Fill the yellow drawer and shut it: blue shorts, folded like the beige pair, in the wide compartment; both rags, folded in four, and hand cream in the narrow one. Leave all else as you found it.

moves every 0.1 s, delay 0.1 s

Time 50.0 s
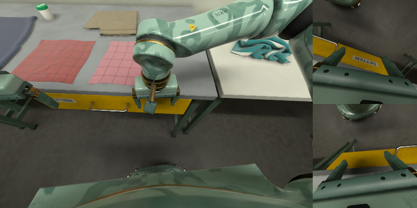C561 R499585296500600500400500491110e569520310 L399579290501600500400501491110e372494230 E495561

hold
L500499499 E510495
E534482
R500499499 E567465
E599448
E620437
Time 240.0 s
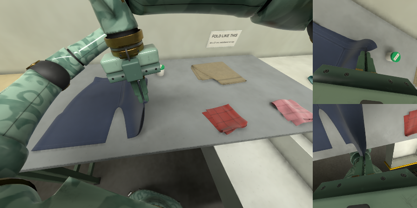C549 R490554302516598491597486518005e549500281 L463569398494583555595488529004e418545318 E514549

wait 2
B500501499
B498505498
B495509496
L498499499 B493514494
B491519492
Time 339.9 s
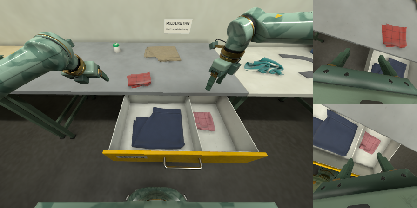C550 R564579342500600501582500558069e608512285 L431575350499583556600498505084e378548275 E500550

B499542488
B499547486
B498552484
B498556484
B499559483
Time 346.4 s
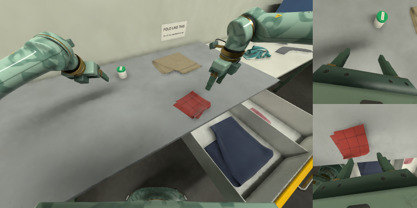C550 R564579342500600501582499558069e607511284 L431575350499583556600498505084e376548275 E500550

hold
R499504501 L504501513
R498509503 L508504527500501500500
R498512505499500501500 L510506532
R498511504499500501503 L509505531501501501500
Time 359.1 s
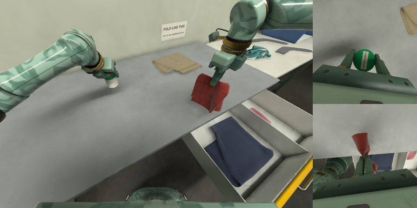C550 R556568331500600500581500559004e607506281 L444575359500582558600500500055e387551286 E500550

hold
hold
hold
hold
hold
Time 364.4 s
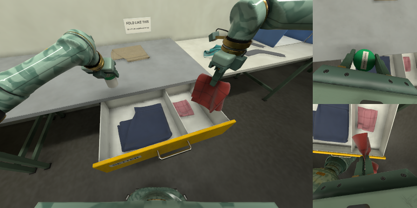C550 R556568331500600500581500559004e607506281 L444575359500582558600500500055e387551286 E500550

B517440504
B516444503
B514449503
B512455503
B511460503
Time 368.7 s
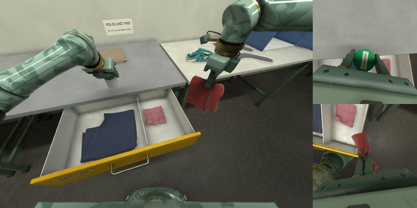C550 R549569329499600500569501572004e606506283 L444575359500582558600500500055e387551286 E500550

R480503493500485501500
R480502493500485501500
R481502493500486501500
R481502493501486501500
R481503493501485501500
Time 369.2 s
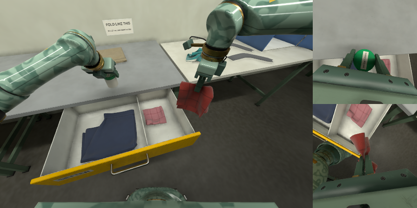C550 R538570326498600500547501588004e600506287 L444575359500582558600500500055e387551286 E500550

R480503492500485501500
R480502493500485502500
R480502493500485502500
R481503492500486501500
R479505490501486501500
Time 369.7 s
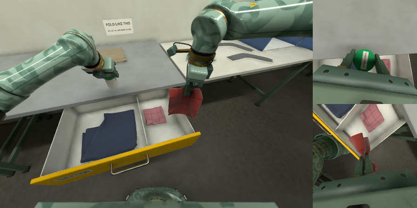C550 R527572322495600499520502598004e595507291 L444575359500582558600500500055e387551286 E500550

R478507488501486501500
R477508487500486501500
R477508486500486501500
R477508487500486501500
R477508487500486501500
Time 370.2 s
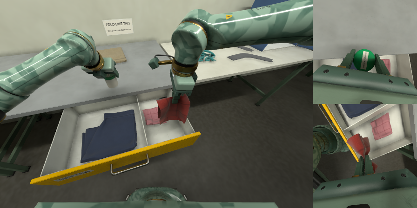C550 R515576316495600499493501600004e587508295 L444575359500582558600500500055e387551286 E500550

R477508487501486501500
R479509487501487501500
R487516491499492501500
R496524496
R501527498498500500500
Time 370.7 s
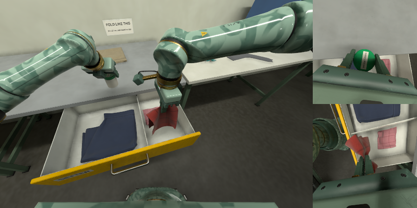C550 R505584310494600497473501596004e578511299 L444575359500582558600500500055e388551286 E500550

R501527498498500500500
R501528498498500500500
R501527497498500499500
R502525495498500499500
R502523492497500500500e497512503
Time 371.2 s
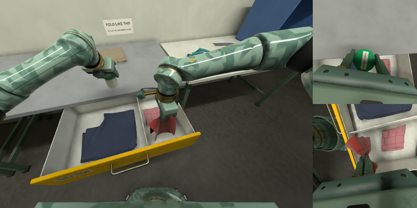C550 R506599309495600493473505596004e576520302 L444575359500582558600500500055e387551286 E500550

R503522490497500499500
R503521490497500499500
R503522490497500499500
R502520492498500500500
R501512495
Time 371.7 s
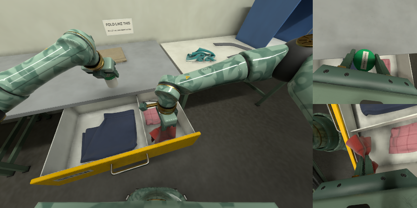C550 R507611304496599487473511596004e575527304 L444575359500582558600500500055e387551286 E500550

R501504497
hold
hold
hold
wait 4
R500506500499500499500
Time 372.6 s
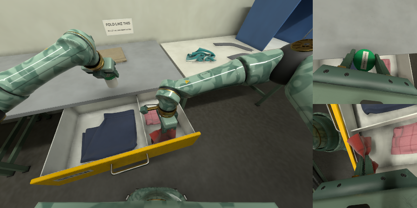C550 R507614303496599487473512595004e575530304 L444575359500582558600500500055e387551286 E500550

R499513500498500499500
R499517500498500499500
R500517500498500499500
R499514504497500499500
R497511508496500499500
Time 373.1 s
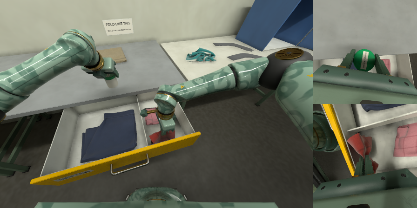C550 R507621304498599483473516595004e573534305 L444575359500582558600500500055e387551286 E500550

R496510511496500499500
R497510511496500499500
R497510512496500499500
R497510512497500499500
R497510512497500500500
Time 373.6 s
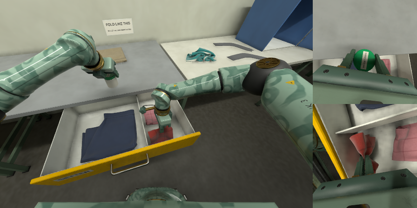C550 R506627310500597475474524593004e567540306 L444575359500582558600500500055e387551286 E500550

R497510512497500500500
R497510512497500499500
R497510512497501499500
R497510511
R498510511499500500500
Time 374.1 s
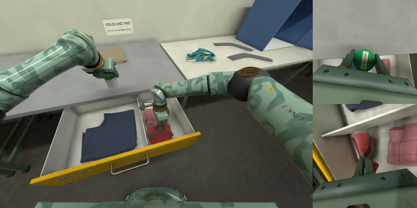C550 R504633317501595469475530592004e561546306 L444575359500582558600500500055e388551286 E500550

R498510510
R498509510
R497509510500500500500
R498509510
R498509508
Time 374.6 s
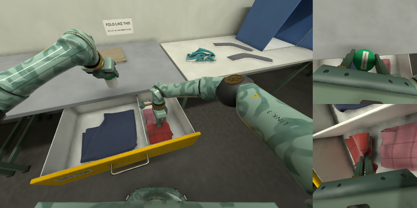C550 R503639323502595468474532591004e554551305 L444575359500582558600500500055e387551286 E500550

R498508507500500500500
R498508506
R499508505
R499504503
hold
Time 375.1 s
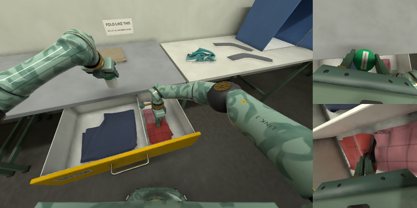C550 R502643326502594467474532591004e549556303 L444575359500582558600500500055e387551286 E500550

hold
hold
R501503503501500500500
R501506506501500500518
R500505506501500500500
R498502505502500500527
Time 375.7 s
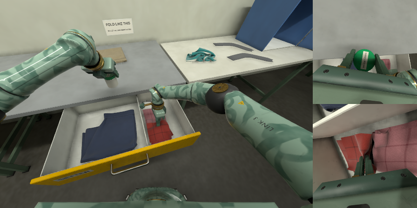C550 R502645328502595468474531591015e547557303 L444575359500582558600500500055e387551286 E500550

R498499506
R498496507502500501508
R498494507504500501500
R498493507505500501500
R498492506505500501500
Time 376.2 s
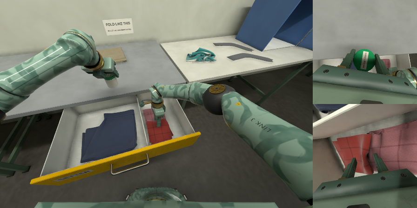C550 R501644331501596472474527593050e546557302 L444575359500582558600500500055e387551286 E500550

R499492505504500501500
R499492505503500501500
R499491504503500501500
R499484501505500501500
R500477499506500502500
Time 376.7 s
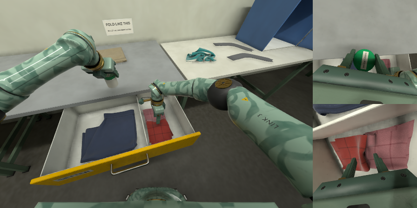C550 R500640335499598479474520594050e549553304 L444575359500582558600500500055e387551286 E500550

R501474497506500502500
R502473496506500502500
R505470496505500502500
R509467496504500501500
R511466495504500501500
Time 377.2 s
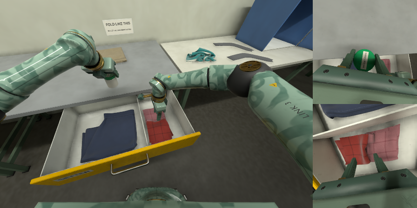C550 R501626333496599490473508596050e560541306 L444575359500582558600500500055e387551286 E500550

R512466494504500501500
R512465494503500501500
R511468495503500501500
R506480497
R502493498
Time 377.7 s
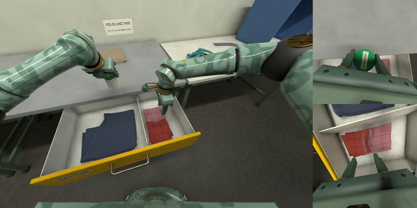C550 R507608331493600498473500596050e572527304 L444575359500582558600500500055e387551286 E500550

hold
hold
R515493497500501499500 L510500495500506500500
R530486495500503498500 L519502491500511500500
R536484494500504498500 L523503489500513500500
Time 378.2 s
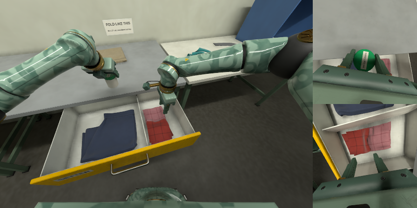C550 R510605330494600498474500596050e575525303 L446575358502582558600500496055e388551286 E500550

R535484494500504498500 L523504489500513500500
R535484494500503498500 L522504489500513500500
R535484493500503498500 L521504489500514500500
R535485493500504498500 L522503488500514499500
R535484494500504498500 L522503488500513499500
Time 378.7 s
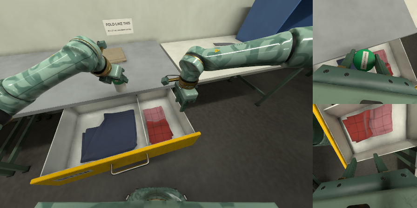C550 R529597327497600499480500598050e591517296 L458578352516582555596501471055e389554287 E500550

R536484494500504498500 L522504489500513500500
R536484494500504498500 L523504489500513500500
R535484494500503498500 L522504488500513500500
R534485493500503498500e521489478 L523504488500513499500
R530489492e518492480 L528508489500513499500
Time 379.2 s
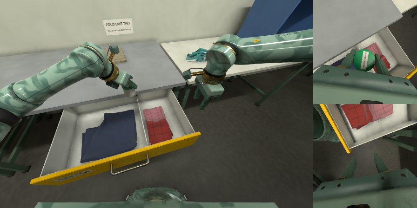C550 R548588324499600500487500599050e606513285 L470580346529582550586500449055e391557288 E500550

R525494491 L534513490500512500500
R522496491 L537516491500511500500
R521496491 L537516491500511500500
R521496489 L537515491500511500500
R521495489 L537515491500511499500
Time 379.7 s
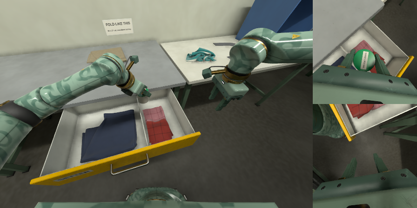C550 R561585319500600500489500599050e616511275 L488587341540582541572500431055e401563292 E500550

R521496490 L537515490500511499500
R521496491e515510483 L536515490500510500500
R521495491e515513483 L536515490501510500500
R522496490e513510482 L537515490501511499500
R521496490e512510482 L536516490500511500500
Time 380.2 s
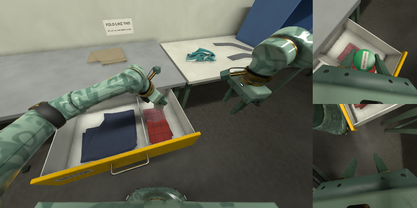C550 R573583314500600500489500599050e624515265 L508596336547582533557500418055e415569296 E500550

R519496491e511511483 L534516491500511500500
R512498494e507507489 L526518493500508499500
R504499497 L516521496500505499500
L510522498500503500500
L509522498500503500500
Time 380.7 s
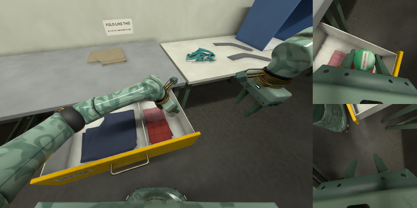C550 R580581310500600500489500599050e629519257 L524606333553582524542500409055e427575296 E500550

L511521498500503500500
L510522498500503500500e511513493
L507523499501502500500
L503524499
L501524499
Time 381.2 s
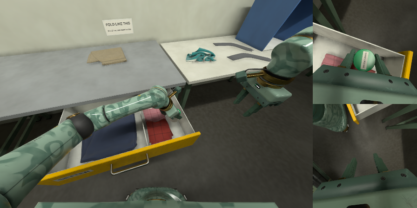C550 R580581310500600500489500599050e629519258 L529619332554582521537500407055e433581292 E500550

L501524499500500500500
L501524500
L501522500
L501513499
hold
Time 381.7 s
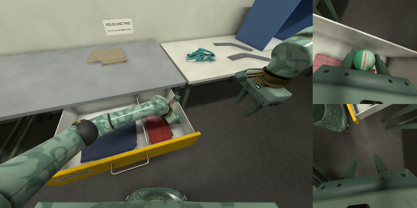C550 R580581310500600500489500599050e629519258 L530632332554582521537500407055e435586289 E500550

hold
hold
hold
L501501500
L502503501
L503504501
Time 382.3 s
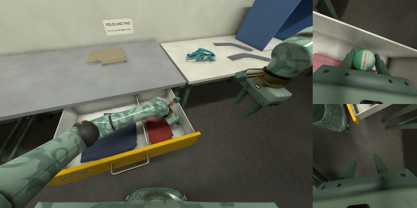C550 R580581310500600500489500599050e629519258 L531634333554582521537500407055e436587288 E500550

L503503501
L502503500
L501504499
L500504499
L500504500
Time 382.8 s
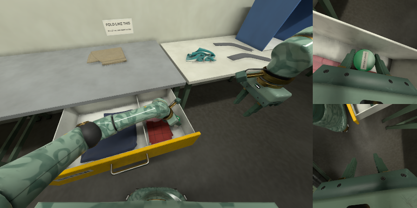C550 R580581310500600500489500599050e629519258 L532637333554582521537500407055e438587288 E500550

L500504500
L500503499
L499503499
L499504499
L499504500
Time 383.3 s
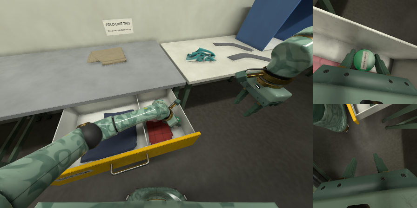C550 R580581310500600500489500599050e629519258 L532639333554581521537500407055e438588287 E500550

L500503500
L500499500
hold
hold
hold
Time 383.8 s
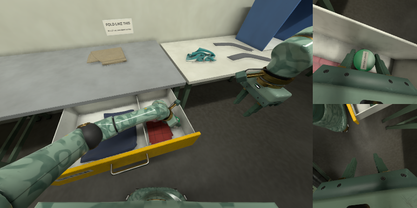C550 R580581310500600500489500599050e629519258 L532639333554581521537500407055e438588287 E500550

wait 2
L500499499500500500511
hold
L500500500
hold
L500499500500500500510
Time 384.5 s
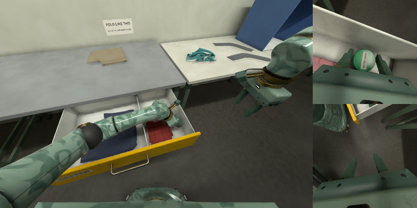C550 R580581310500600500489500599050e629519258 L532640333554581521537500407066e438588287 E500550

hold
hold
L499499499
L499495499
L497487499
L495480499
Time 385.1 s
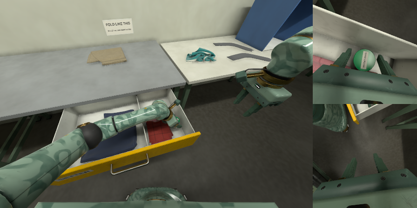C550 R580581310500600500489500599050e629519258 L532639333554582521537500407076e438588287 E500550

L493478498
L492476498
L490469497
L486463496
L485460496
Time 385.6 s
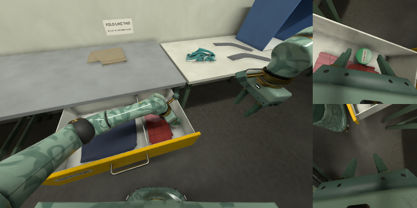C550 R580581310500600500489500599050e629519258 L528626332554582522537500407076e431584290 E500550

L483463493499500501496
L477473486498501505500
L472482479497502509496
L470486476496502511500
L469486475495502511496
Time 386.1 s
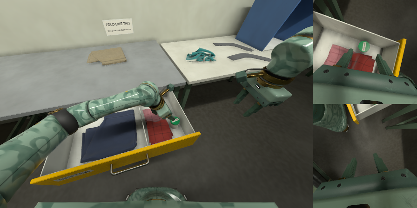C550 R580581310500600500489500599050e629519258 L516610325548585519536501407068e420575294 E500550

L469486475495502511500
L469486475495502511496
L469486475495502511500
L469488475496503511494
L469496475496502511500
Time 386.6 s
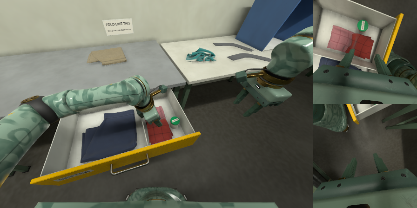C550 R580581310500600500489500599050e629519258 L499602312531594512533501406060e410563297 E500550

L468502474496502510495
L467504474496502509500
L467505474496502509494
L468505473496502509500
L468504474496501509494
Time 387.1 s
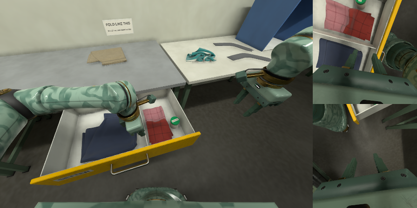C550 R580581310500600500489500599050e629519258 L481603299514599506529501404043e401555295 E500550

L468504474496501510500
L472504477497501509500
L484502486498501505500
hold
hold
